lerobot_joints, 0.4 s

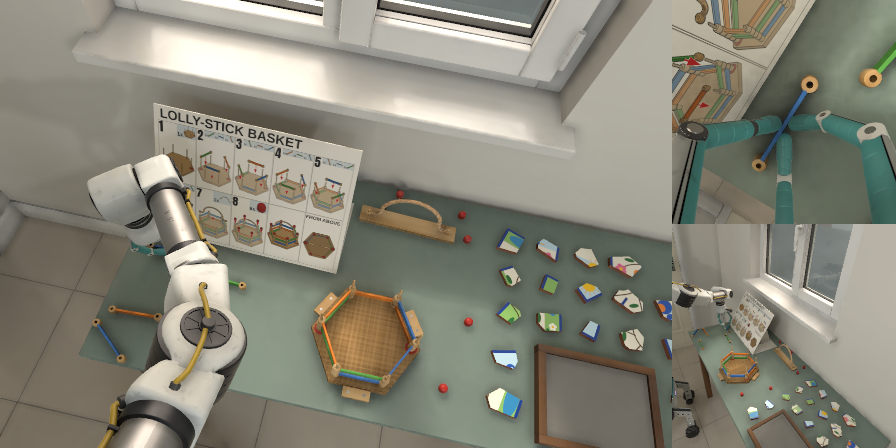R joints 59 -2 -81 45 -125 69 38, 584 128 16, 12 2 -99, -97 -20 -12, 9, tips 0 -10 200, 10 6 199, -10 6 199. Torso joints 457. Base. Camera 287 -320 972, 46 12 -88, 36 -93 6
{"j1.pos": 58.6, "j2.pos": -2.2, "j3.pos": -80.7, "j4.pos": 44.9, "j5.pos": -124.9, "j6.pos": 69.3, "j7.pos": 38.3, "grip.pos": 5, "thumb_x.pos": 0.0, "thumb_y.pos": -9.7, "thumb_z.pos": 199.5, "index_x.pos": 9.6, "index_y.pos": 6.2, "index_z.pos": 199.3, "middle_x.pos": -9.6, "middle_y.pos": 6.0, "middle_z.pos": 199.4, "t1.pos": 457.0, "forward.pos": 0.0, "left.pos": 0.0, "turn_left.pos": 0.0}

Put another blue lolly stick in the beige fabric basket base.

{"j1.pos": 58.4, "j2.pos": -2.4, "j3.pos": -80.8, "j4.pos": 44.4, "j5.pos": -125.2, "j6.pos": 68.8, "j7.pos": 38.3, "grip.pos": 0, "thumb_x.pos": 0.0, "thumb_y.pos": -8.7, "thumb_z.pos": 199.6, "index_x.pos": 3.9, "index_y.pos": 2.5, "index_z.pos": 199.7, "middle_x.pos": -3.8, "middle_y.pos": 1.5, "middle_z.pos": 199.7, "t1.pos": 457.0, "forward.pos": 0.0, "left.pos": 0.2, "turn_left.pos": 0.0}
